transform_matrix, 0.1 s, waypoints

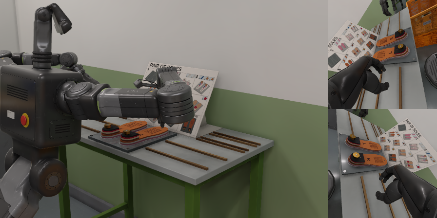R 390 -229 126, 0 0 -100, 70 72 0, 34, tips 14 22 124, 24 71 125, 7 71 125, -10 40 66, -22 39 60. L 390 219 126, 0 0 -100, -52 86 0, 33, tips 15 -23 125, 24 -71 125, 6 -71 125, -10 -40 66, -21 -38 59. Base. Camera -690 -1274 582, 70 67 -26, 69 -72 -1
right matrix: -0.719 0.695 0.001 0.390 0.695 0.719 -0.001 -0.229 -0.001 0.000 -1.000 0.126; gripper: 0.034; thumb: 0.014 0.022 0.124; index: 0.024 0.071 0.125; middle: 0.007 0.071 0.125; ring: -0.010 0.040 0.066; little: -0.022 0.039 0.060
left matrix: -0.856 -0.517 0.002 0.390 -0.517 0.856 0.002 0.219 -0.003 0.000 -1.000 0.126; gripper: 0.033; thumb: 0.015 -0.023 0.125; index: 0.024 -0.071 0.125; middle: 0.006 -0.071 0.125; ring: -0.010 -0.040 0.066; little: -0.021 -0.038 0.059
base: 0.000 0.000 0.000

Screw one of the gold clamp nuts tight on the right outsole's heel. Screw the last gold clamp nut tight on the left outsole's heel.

right matrix: -0.715 0.699 0.001 0.390 0.699 0.715 0.000 -0.228 -0.001 0.000 -1.000 0.126; thumb: 0.013 0.022 0.124; index: 0.024 0.072 0.125; ring: -0.010 0.040 0.065; little: -0.021 0.039 0.058
left matrix: -0.856 -0.517 0.002 0.389 -0.517 0.856 0.002 0.219 -0.003 0.001 -1.000 0.126; gripper: 0.034; index: 0.024 -0.072 0.125; middle: 0.006 -0.072 0.126; little: -0.021 -0.039 0.058
